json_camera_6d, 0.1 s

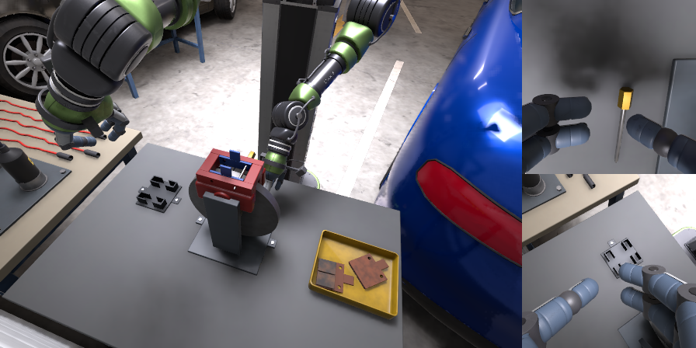R -295 -70 489, -30 21 93, 74 -56 37, 17, tips 0 -18 145, 12 17 147, -12 17 147. L 29 55 792, -7 72 69, -40 61 -68, 26, tips 0 22 129, 12 -21 131, -12 -21 131. Base. Camera 675, 3 -67 -74
{"right": {"position": [-0.295, -0.070, 0.489], "rotation": [-0.604, -0.797, -0.008, 0.740, -0.565, 0.366], "gripper": 0.017, "thumb": [0.000, -0.018, 0.145], "index": [0.012, 0.017, 0.147], "middle": [-0.012, 0.017, 0.147]}, "left": {"position": [0.029, 0.055, 0.792], "rotation": [0.912, 0.327, -0.246, -0.402, 0.609, -0.684], "gripper": 0.026, "thumb": [0.000, 0.022, 0.129], "index": [0.012, -0.021, 0.131], "middle": [-0.012, -0.021, 0.131]}, "base": [0.000, 0.000, 0.000]}

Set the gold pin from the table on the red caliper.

{"right": {"position": [-0.295, -0.070, 0.489], "rotation": [-0.604, -0.797, -0.008, 0.740, -0.565, 0.365], "gripper": 0.018, "thumb": [0.000, -0.018, 0.144], "index": [0.012, 0.017, 0.147], "middle": [-0.012, 0.017, 0.146]}, "left": {"position": [0.022, 0.074, 0.796], "rotation": [0.913, 0.326, -0.246, -0.402, 0.609, -0.684], "gripper": 0.026, "thumb": [0.000, 0.022, 0.129], "index": [0.012, -0.021, 0.131], "middle": [-0.012, -0.021, 0.131]}, "base": [0.000, 0.000, 0.000]}
